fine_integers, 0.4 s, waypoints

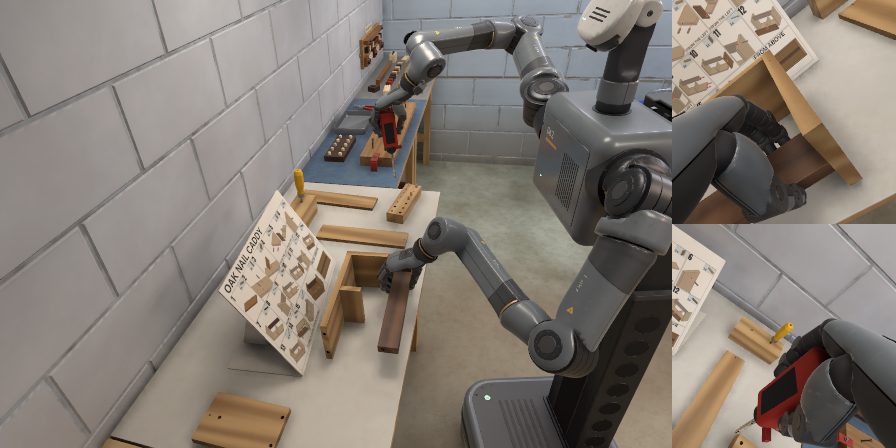R 471 -335 371, 0 -1 -100, 94 -34 0, 33, tips 1 23 121, 26 69 124, 6 76 126, -15 75 121. L 468 -27 72, 0 -5 -100, -97 24 -1, 41, tips 17 -19 123, 26 -76 125, 6 -77 124, -15 -77 121. Base. Camera 560 871 892, 6 -82 -57, -100 -2 -8
47092,-33501,37143,25718,17983,-105,3300,105,2306,12091,2555,6897,12363,560,7616,12562,-1509,7506,12140,46823,-2690,7173,19199,-24485,607,4095,1685,-1913,12332,2621,-7637,12496,560,-7677,12439,-1527,-7695,12081,0,0,0

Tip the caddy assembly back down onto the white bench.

46968,-33455,37293,25702,17974,-109,1760,1780,7132,9859,2370,4956,11680,560,5293,11841,-1413,6738,12010,46930,-2244,6366,19436,-24834,432,2629,2279,-6992,9946,2323,-4347,11386,560,-5947,11880,-1530,-6830,11916,0,0,-1
